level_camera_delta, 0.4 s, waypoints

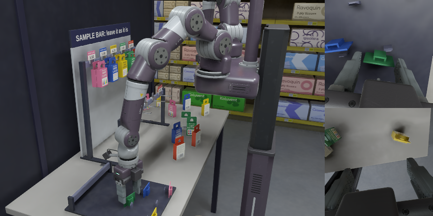R 239 401 1650, 0 100 0, 36 0 93, 94. L -109 633 847, 0 100 0, -63 0 -77, 60. Base. Camera 1480, 0 35 94, 100 -1 0

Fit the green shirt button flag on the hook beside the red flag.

R500500500 L499502499500500500483
